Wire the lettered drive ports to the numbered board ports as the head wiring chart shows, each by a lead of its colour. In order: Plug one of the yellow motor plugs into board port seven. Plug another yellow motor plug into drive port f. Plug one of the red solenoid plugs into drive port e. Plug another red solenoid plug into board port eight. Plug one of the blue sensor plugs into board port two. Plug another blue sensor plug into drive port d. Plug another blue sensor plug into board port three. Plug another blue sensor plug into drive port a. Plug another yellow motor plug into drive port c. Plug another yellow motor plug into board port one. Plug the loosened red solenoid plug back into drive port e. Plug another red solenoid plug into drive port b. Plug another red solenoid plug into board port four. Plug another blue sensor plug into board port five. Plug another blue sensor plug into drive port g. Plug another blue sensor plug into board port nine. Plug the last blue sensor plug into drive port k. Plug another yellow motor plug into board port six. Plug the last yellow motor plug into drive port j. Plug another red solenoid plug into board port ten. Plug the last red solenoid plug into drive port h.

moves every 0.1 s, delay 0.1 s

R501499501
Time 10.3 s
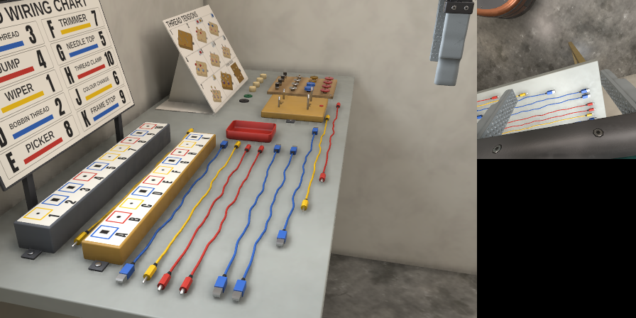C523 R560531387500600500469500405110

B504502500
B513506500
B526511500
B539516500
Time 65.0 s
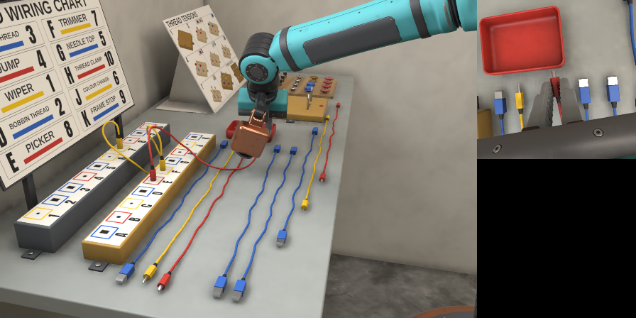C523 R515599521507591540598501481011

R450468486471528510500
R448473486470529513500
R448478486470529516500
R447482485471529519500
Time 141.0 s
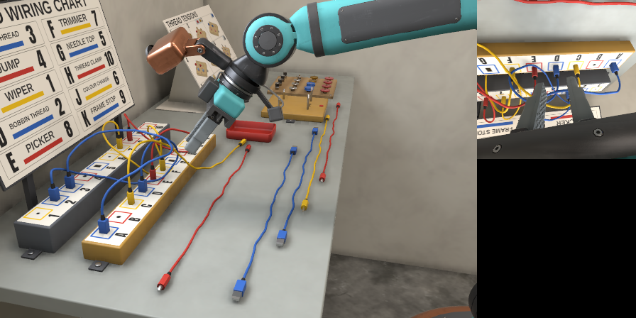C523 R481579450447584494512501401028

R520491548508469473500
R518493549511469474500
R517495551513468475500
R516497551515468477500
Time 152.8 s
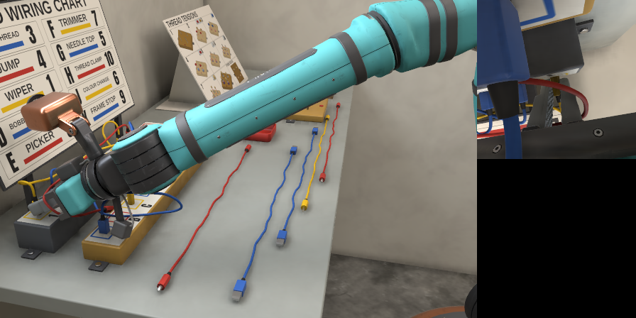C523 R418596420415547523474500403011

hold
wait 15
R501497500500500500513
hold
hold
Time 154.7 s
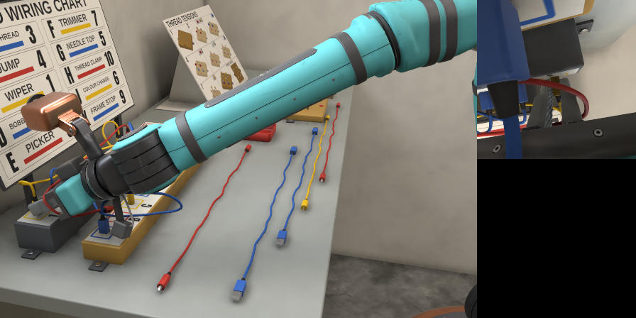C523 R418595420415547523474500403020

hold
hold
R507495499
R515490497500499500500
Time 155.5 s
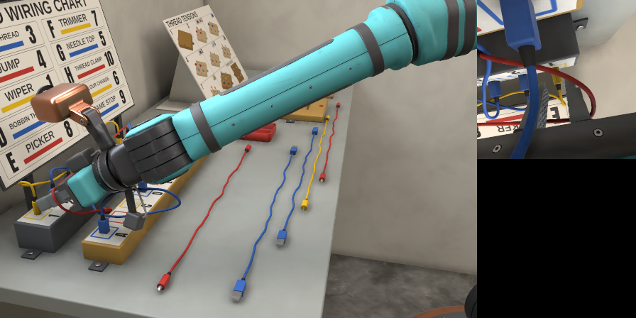C523 R427589419416550521476500403023

R533475495497496486500
R531476495497495485500
R533476497497494481500
R536475499496492474500
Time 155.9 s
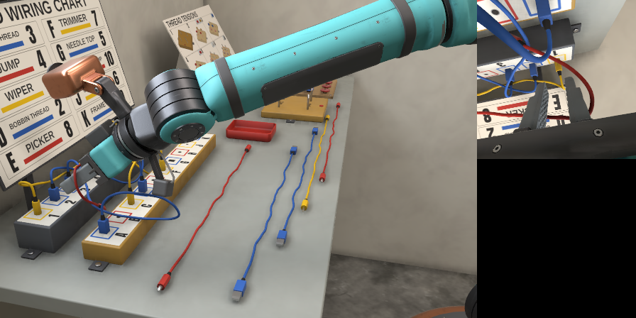C523 R437582417424564516480500402023

R539474501496491468500
R538476503496489464500
R534479505496489463500
R528483508497490466500
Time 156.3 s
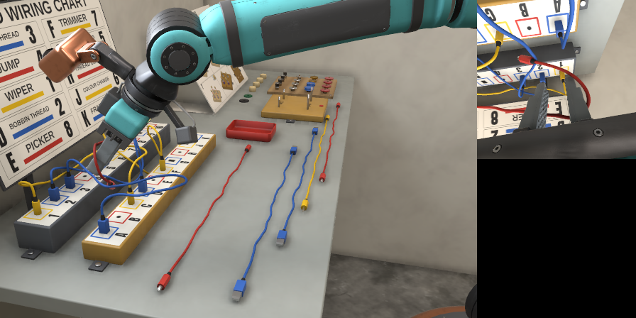C523 R449574418450587506490501401024

R523487508498492471500
R518491508499494477500
R513494506499496483500
R508496504
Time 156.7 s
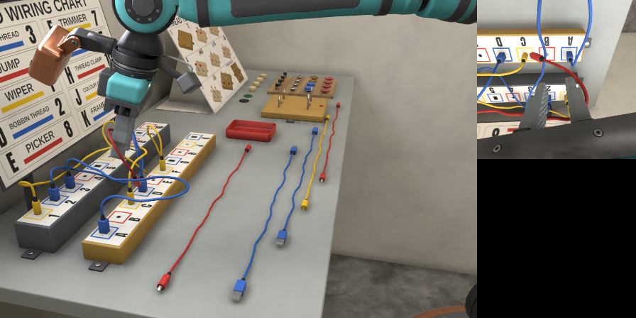C523 R456571420477597501498501400024

hold
hold
hold
hold
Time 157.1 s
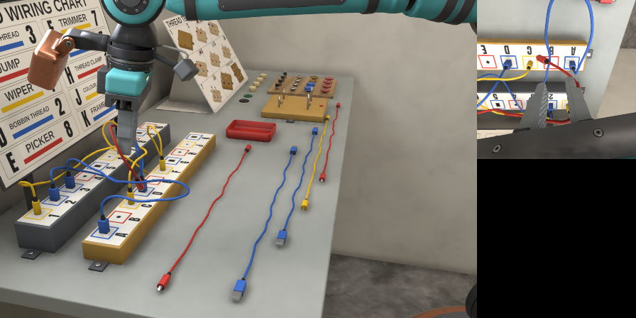C523 R458570421485599500500500400024

hold
hold
hold
hold
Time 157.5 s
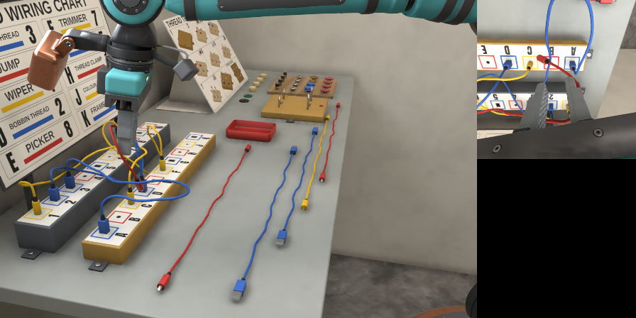C523 R458570421486599500500500400024

R507498506500499500500
R514498510500498500500
R523497515500498500500
R528497516500497500500
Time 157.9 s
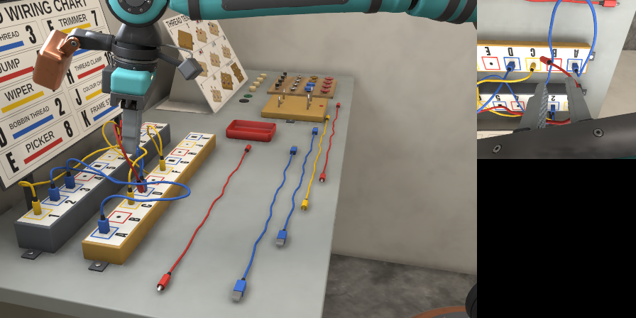C523 R460570423486599500502500400024

R533498516500497500500
R536501515500496500500
R539502513500496500500
R540504511500496500500
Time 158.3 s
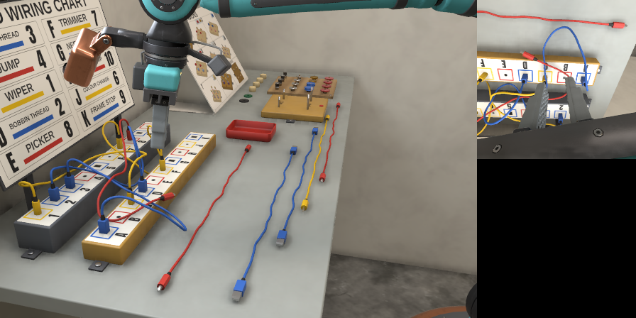C523 R471570428486599499505500400024

R540508508500495500500
R539512507500495500500
R537516505500495500500
R534520503500496500500
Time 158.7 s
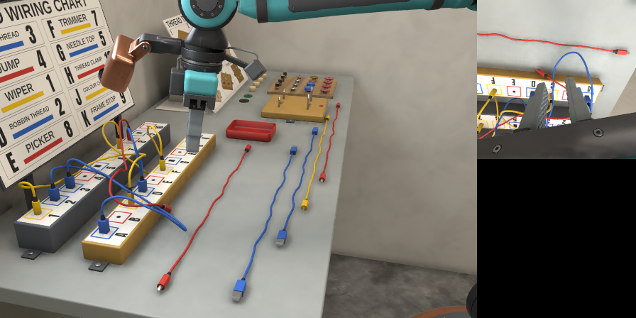C523 R485574430486599498512500401024

R530525501500496500500
R526529500500496500500
R519531500
R514530500500498500500
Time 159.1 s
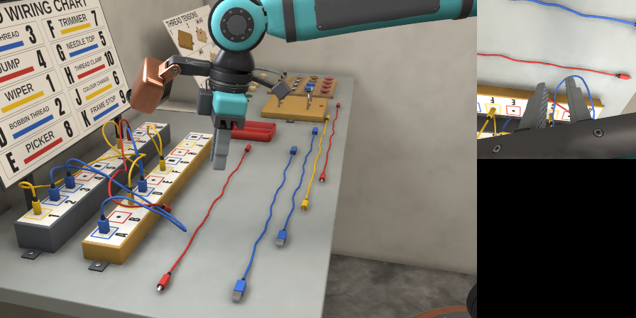C523 R493582430486599498516500401024

R509526500500498500500
R506522500
R504513500
R502506500
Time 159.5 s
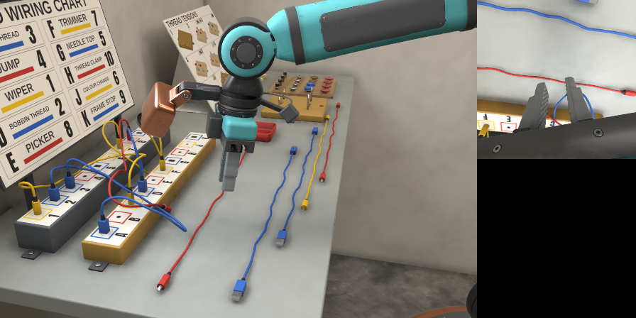C523 R496592430486599497518500402024

hold
hold
hold
R493495503500502498514
R483490506501505497500
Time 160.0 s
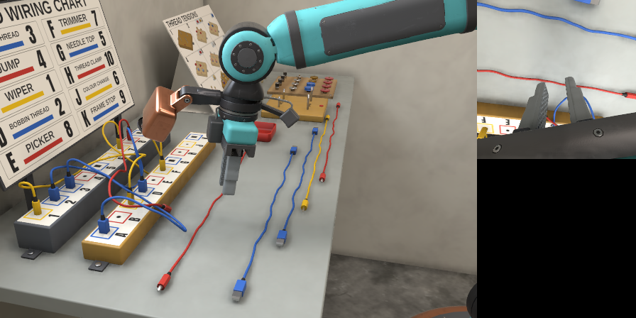C523 R496592431486599498517500402032

R469486511501509494500
R459486515501512493500
R453491517501514492500
R453498517501515492500
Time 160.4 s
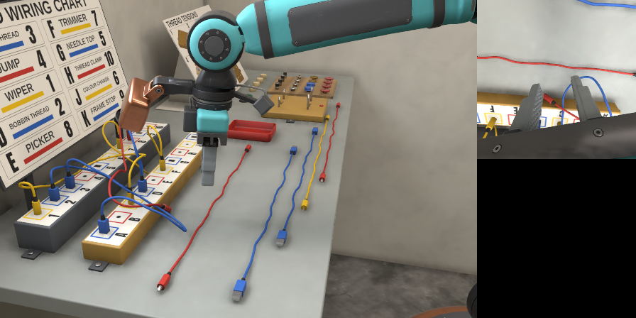C523 R484588435494600499505500400038

R461505513500513494500
R471510510500510496500
R484508505
hold
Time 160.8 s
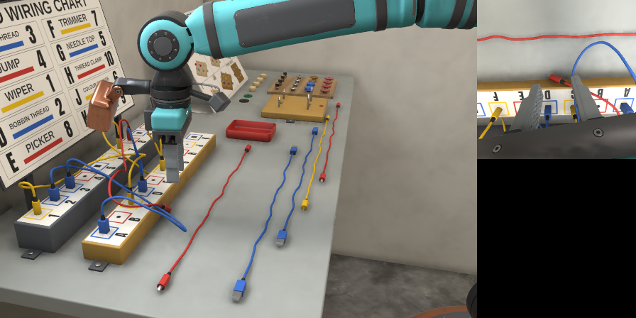C523 R472591439500600500492500400038

R499500501
hold
hold
R500498498500493502484
R498497495500485504500
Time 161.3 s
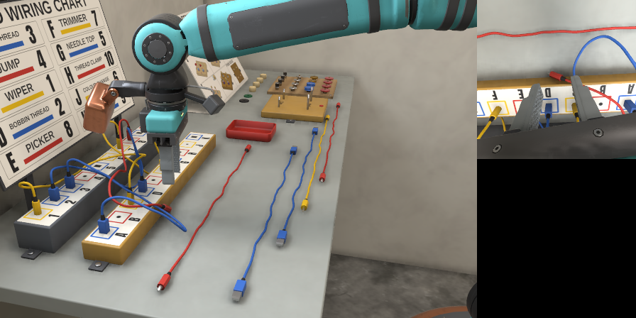C523 R472591439500600500492500400038

R497495492499477507500
R495495491499471509500
R493496489497466511500
R491497487496463512500
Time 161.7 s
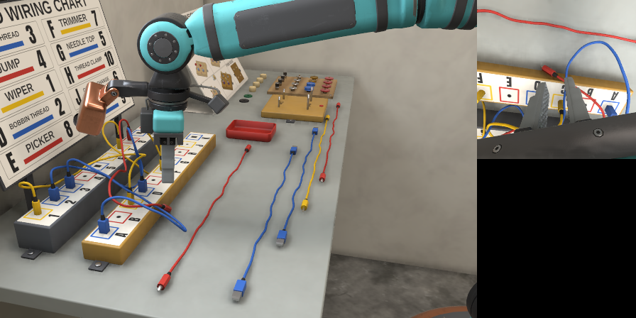C523 R470590436492600498519500402022

R489499486494461513500
R487503485492461513500
R486509485491463512500
R486515484491468510500
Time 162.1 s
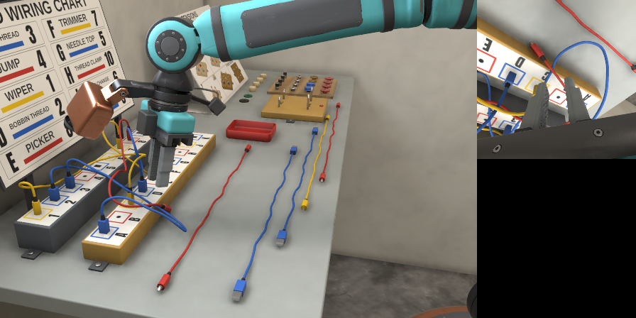C523 R465591431481597483565500424022

R488518487493477507500
R491519490495486504500
R495517493497493502500
R497514495499497501478
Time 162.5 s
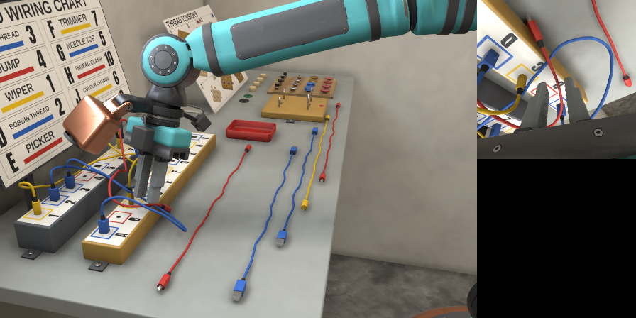C523 R462597427479594473579500439022

R499508497500499500500
hold
hold
hold
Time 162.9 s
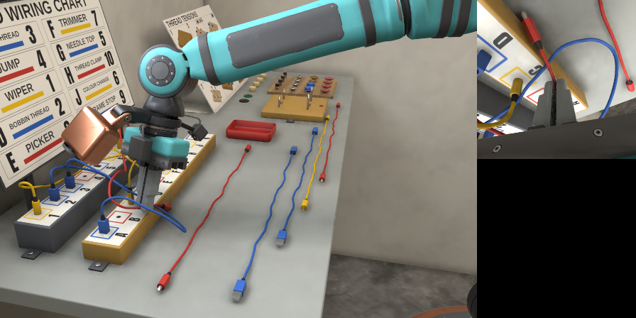C523 R461600426480594473580500440003

hold
hold
hold
hold
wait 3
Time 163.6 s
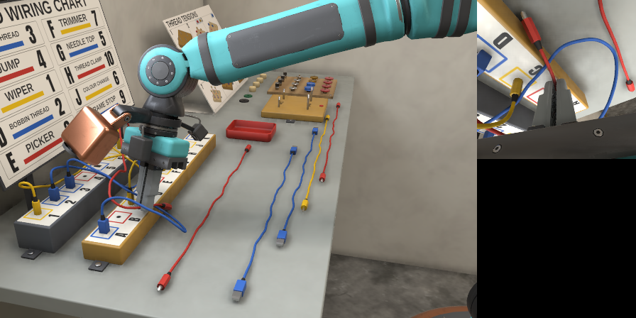C523 R461600426480594473580500440003

hold
hold
hold
hold
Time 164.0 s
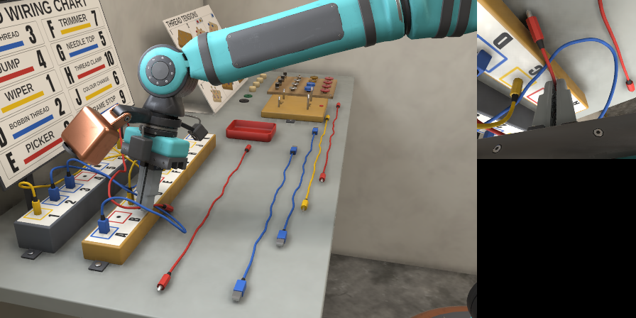C523 R461600426480594473580500440003

R505493503502500499500
R509487506504499497500
R516484512506497496500
R522486517508496494500
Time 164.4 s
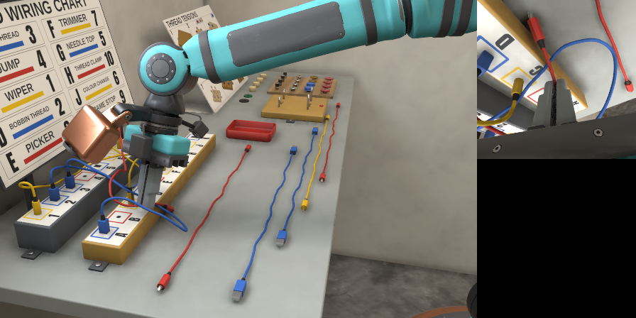C523 R462599427481595474580500440003

R527494522509495494500
R528502524510495493500
R526513522510495494500
R521520519509495494500
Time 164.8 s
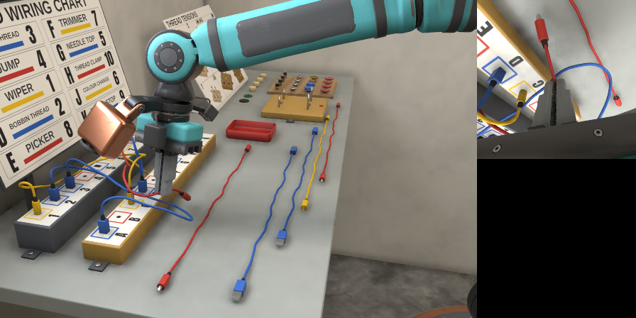C523 R471597434489598484584500445003

R515524513508496495500
R510524509506498496500
R506520504504499498500
R504515502502500499519
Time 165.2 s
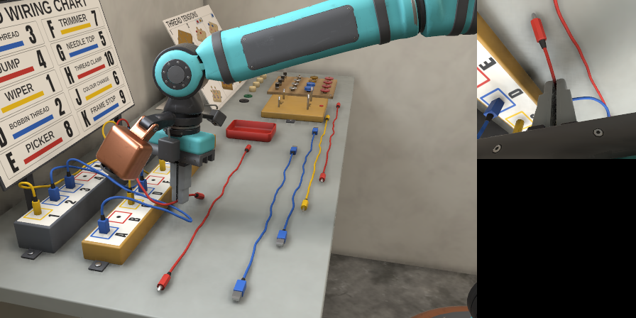C523 R476605439495600492586500449003

hold
R501503501501500500500
hold
R501497500
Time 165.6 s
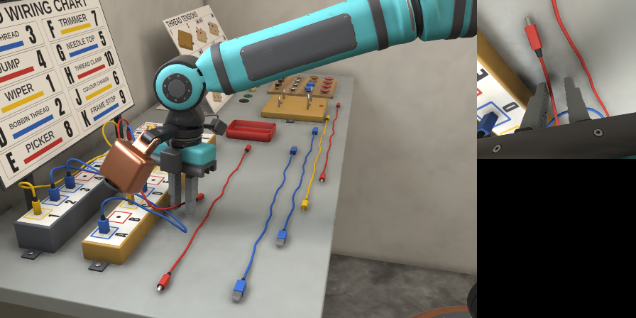C523 R476608439496600494586500449022

R501488501501500499500
R502478503502500499500
R504468508506499497500
R507464513510498494500
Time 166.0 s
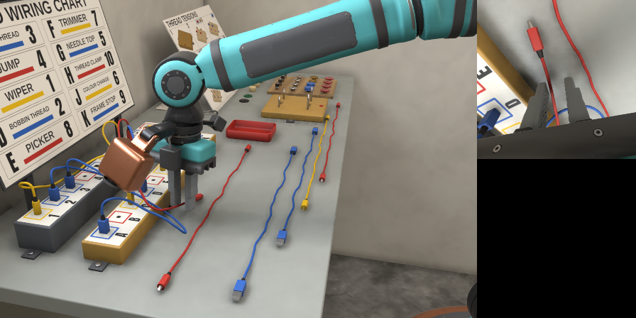C523 R476604439497600495586500449022

R509467517514498492500
R509475518515498491500
R508484516514498493500
R507490513511499494500
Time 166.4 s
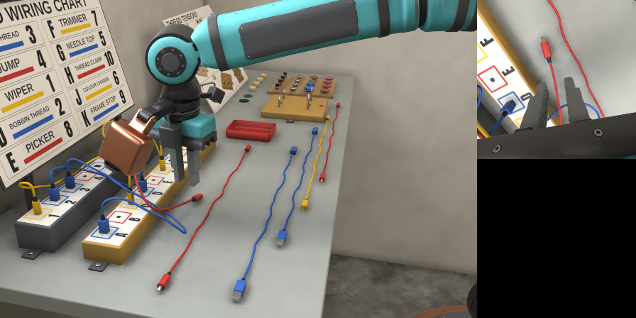C523 R479595444505600508587500451022

R505494508
R503497505503500498500
hold
hold
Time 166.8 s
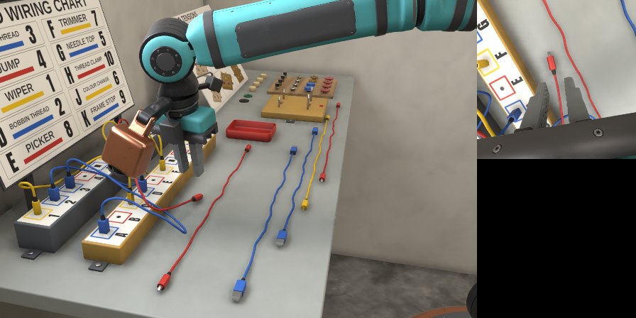C523 R480592447510598518588500452022

hold
R502505502501496500504
R503511505502492499500
R503519508503488499500
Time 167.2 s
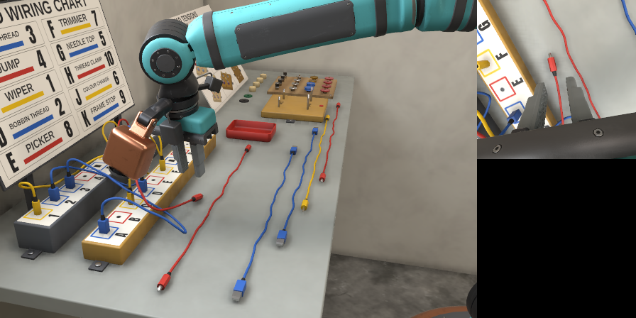C523 R480594448510598519589500455026

R503523510503486499500
R503527511503485499500
R503528510503486499500
R503526508503489499500
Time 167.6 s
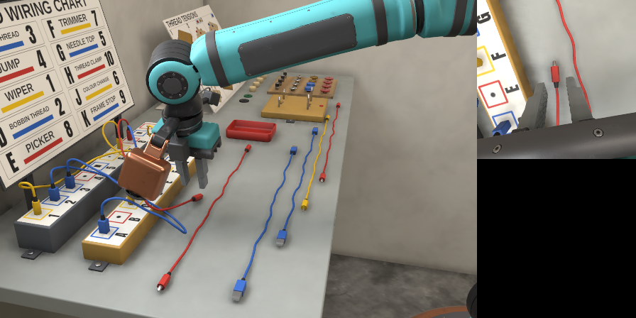C523 R481602451508597523595500468026

R502522505502492500500
R502517503502495500500
R501512502
R501507501
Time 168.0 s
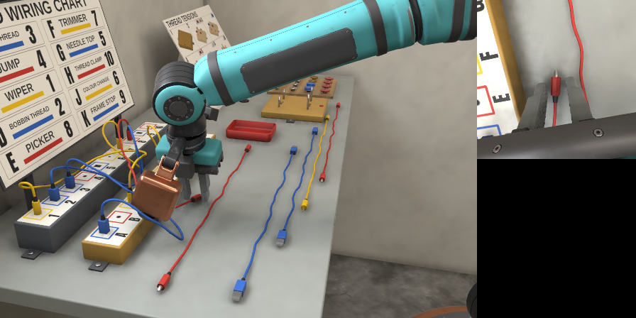C523 R481610453506596527597500478026

hold
hold
R501500501500500500474
hold
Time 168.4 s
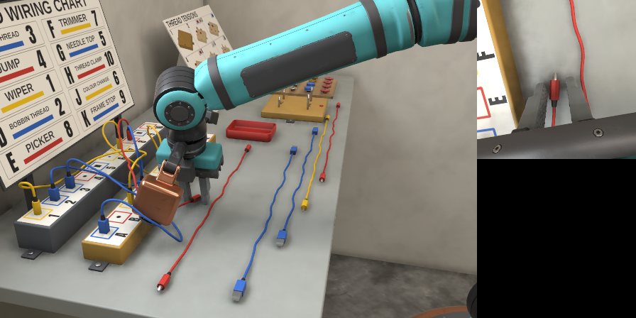C523 R481611453506596527598500478016

hold
hold
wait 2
R501500500500500500515
hold
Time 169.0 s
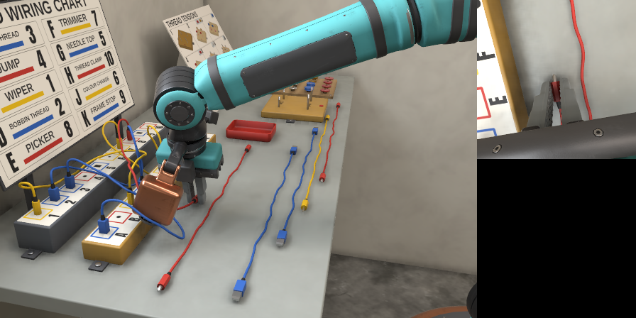C523 R481611453506596527598500478011

hold
hold
R500500499
R500500496
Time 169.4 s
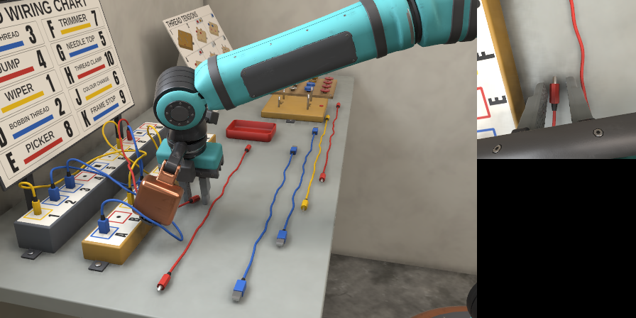C523 R481611453506596527598500478026

R500500495500500500474
hold
R500500497
hold
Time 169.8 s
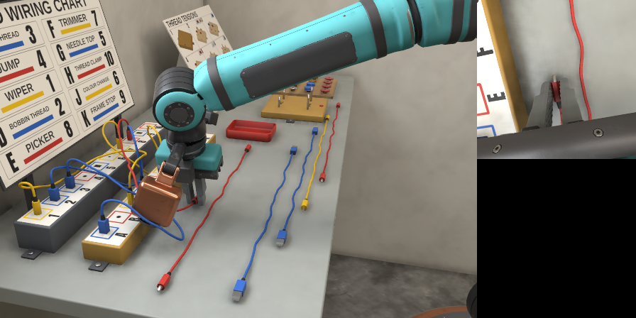C523 R481611452506596527597500478011

hold
hold
R502496500499496500500
R504492500499493500500
R506491500500490500500
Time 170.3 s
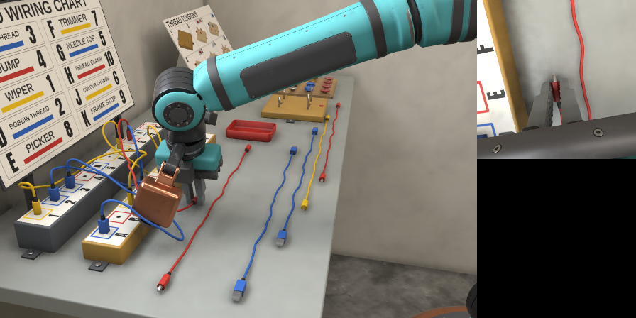C523 R481610451506596527598500481011

R507494499500489501500
R507500499500490500500
R506505500500491500515
R504505500
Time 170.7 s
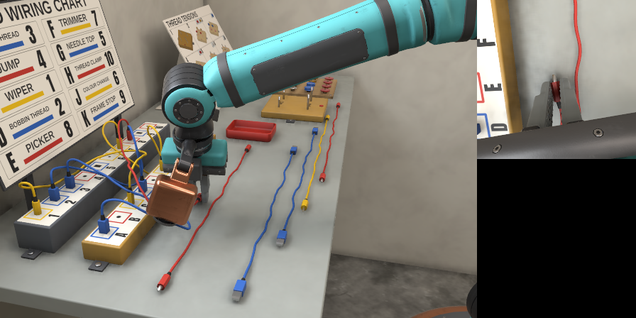C523 R483610451502596527600500493012

hold
hold
R501499500
R501493500
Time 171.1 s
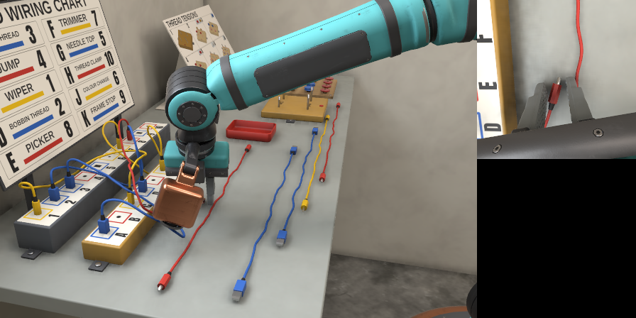C523 R483610451501596528600500495026

R501485500501499500500
R501475500502498500500
R501470499504496500500
R501473498505495500500
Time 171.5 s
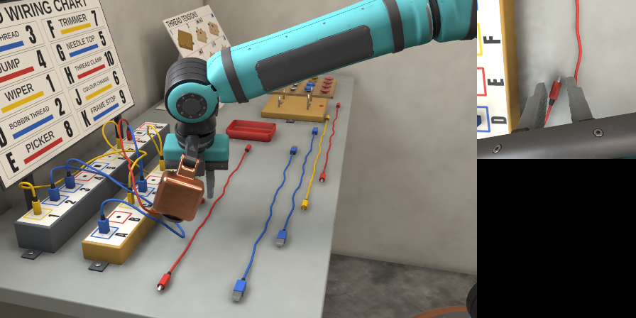C523 R483604451501596530600500498026

R500479498505495500500
R500488499
hold
hold
